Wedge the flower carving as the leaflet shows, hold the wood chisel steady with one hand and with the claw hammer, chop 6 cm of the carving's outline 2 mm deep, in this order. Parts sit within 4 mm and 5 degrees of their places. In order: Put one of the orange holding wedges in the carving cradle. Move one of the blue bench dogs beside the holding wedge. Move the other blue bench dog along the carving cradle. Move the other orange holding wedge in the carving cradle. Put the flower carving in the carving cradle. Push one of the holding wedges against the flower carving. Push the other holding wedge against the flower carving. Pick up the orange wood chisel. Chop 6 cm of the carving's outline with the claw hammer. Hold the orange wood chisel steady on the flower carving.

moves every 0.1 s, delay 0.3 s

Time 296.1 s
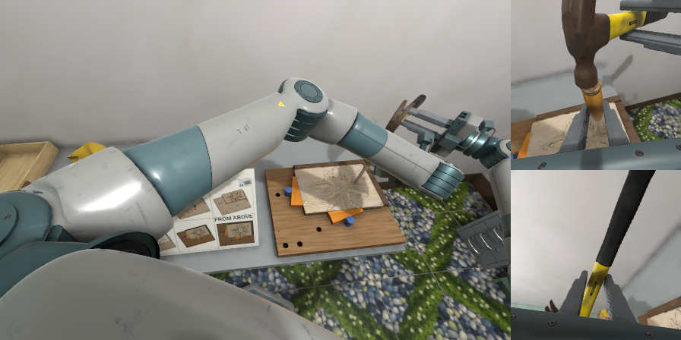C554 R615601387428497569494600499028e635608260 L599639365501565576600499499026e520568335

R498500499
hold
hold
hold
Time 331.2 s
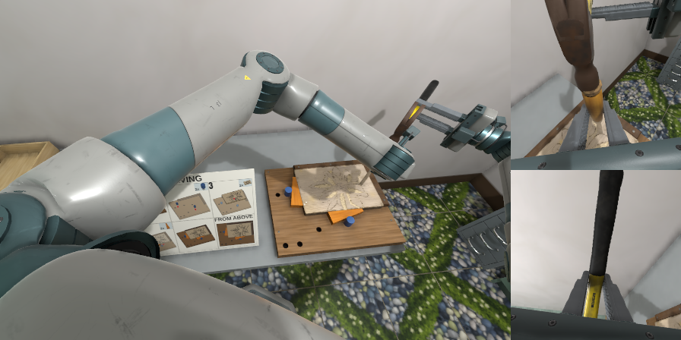C554 R624594390428491569488599500027e633603267 L606640364543569559581499441027e502561350

R500556498498500483500
R501445497500500519500e498499503
R497404496504499528500
R497432498504500517500
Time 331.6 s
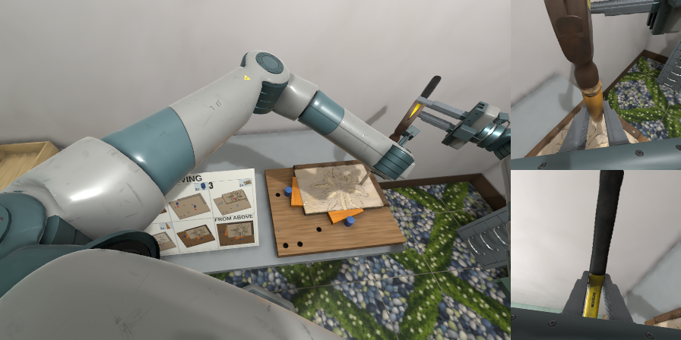C554 R625609391428504569503600497030e633602269 L606640364543568559581499441027e502562350

R496538498500499486500
R498615498497499464500
R500556497498500483500
R501445497500500519500
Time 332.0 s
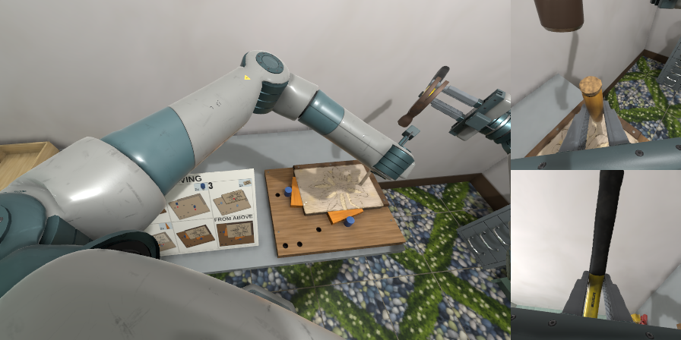C554 R624591390428490569487599501027e633603268 L607640364544568559581499441027e502562350

R498404496503499527500
R497432498504499517500 L498501500
R496539498499499486500
R498615498496500463500
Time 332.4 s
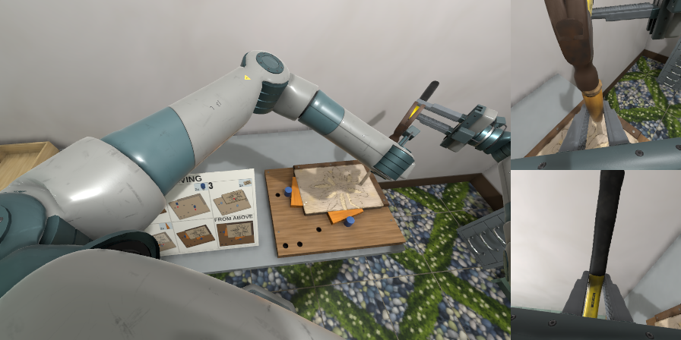C554 R624591390428489569485599500026e633603267 L606640364543569559581499441027e502562350

R500555498498500483500
R501445497501500519500e499498504
R498405496505499527500e499498503
R497433498504499516500
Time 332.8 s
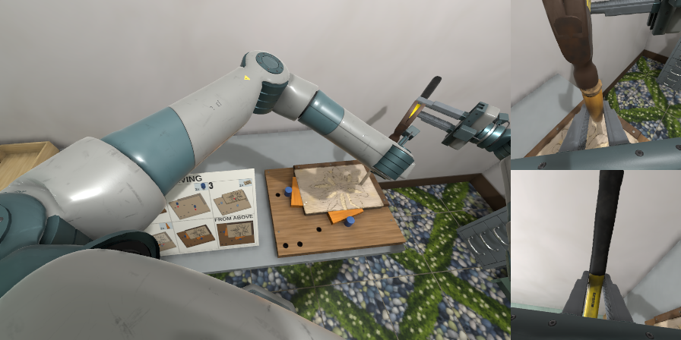C554 R625609391428505569504600497030e633603268 L606640364543568559581499441027e502562350

R496538499499499485500
R498614498496499463500
R500555498498500483500
R501447497501500518500
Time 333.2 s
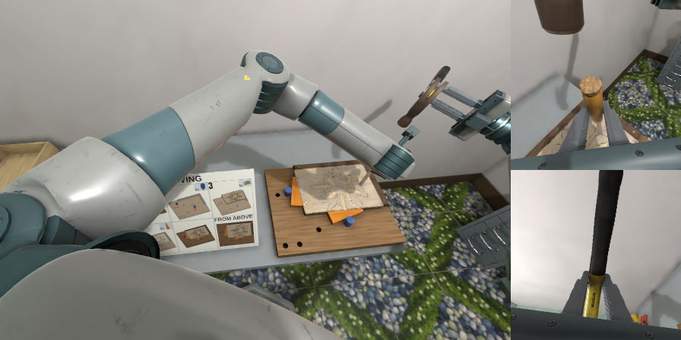C554 R624591390428490569487599501027e633603268 L607640364544568559581499441027e502562350

R498416496504500524500
R497442497504500514500
R497484498502499502500
R497501499
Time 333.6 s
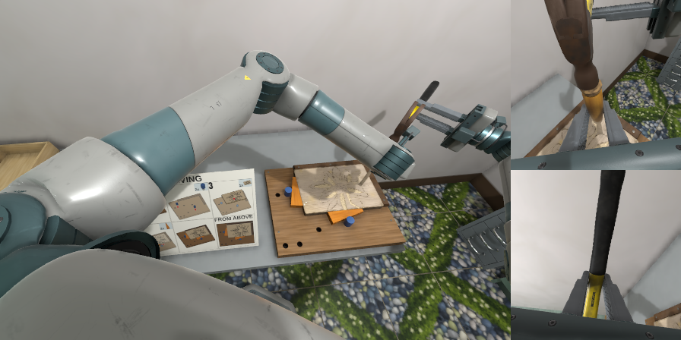C554 R624595390428492569489599500027e633603268 L606640364543569558581499441027e502562350

hold
hold
R498497499498501502500
hold
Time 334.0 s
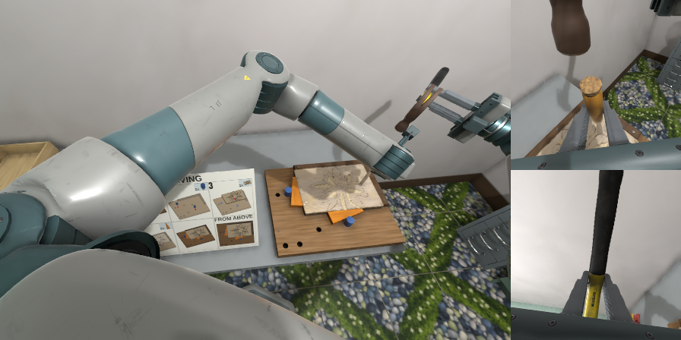C554 R624592390427490568489599502027e633602268 L606640364543569558581499441027e502562350

hold
hold
hold
R497485498499499506500
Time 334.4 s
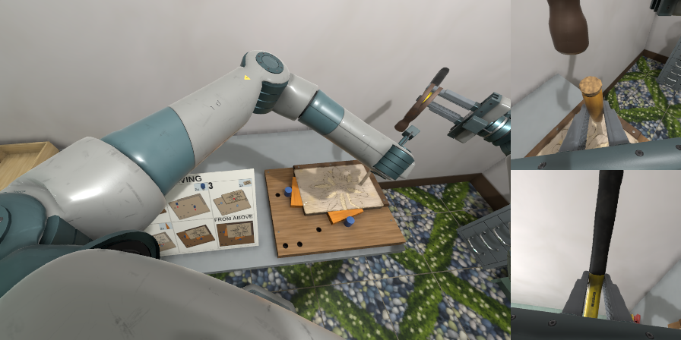C554 R624592390428491569488599501027e633603267 L606640364543568559581499441027e502562350

R497488497499500505500
R497552497498500484500
R499611497497500465500
R500553497498500484500
R500445497500500519500e499499505
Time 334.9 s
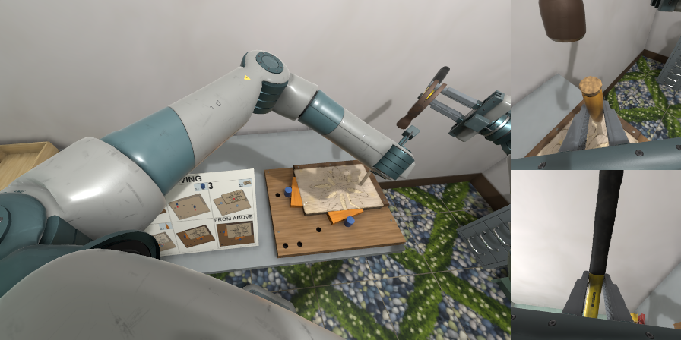C554 R624597390428495569494600501027e634603267 L606640364544568559581499441027e502562350

R498404497503499528500
R498433499503500518500
R498539500499499486500
R499615499497500464500
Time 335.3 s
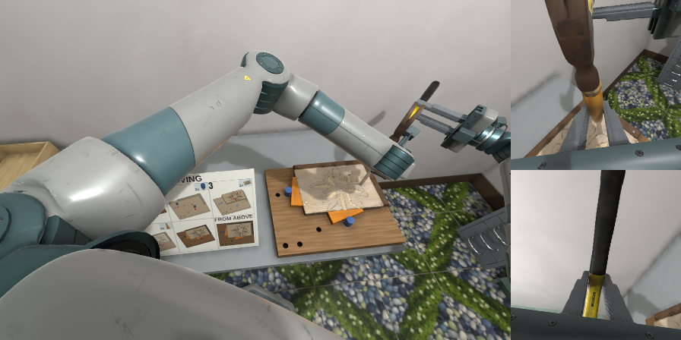C554 R624595390428492569489599500027e633603267 L606640364543569558581499441027e502562350

R500556499499500483500
R500445497500500519500
R497404496504499527500
R497432498504499517500
